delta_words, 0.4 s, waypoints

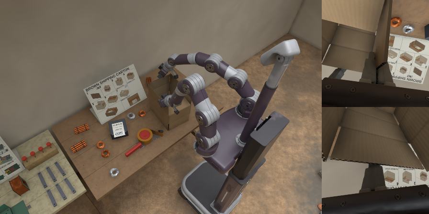R -19 1219 1241, -41 88 23, -50 -1 -87, 0. L -7 1229 1023, -36 71 61, -83 5 -55, 7. Base. Camera 1494, -1 78 62, 100 1 0

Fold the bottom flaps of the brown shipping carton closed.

R right 38 down 28 near 58 tipnear 1 tipright 3 L right 2 down 4 near 1 tipright 1 close 7 B500500499
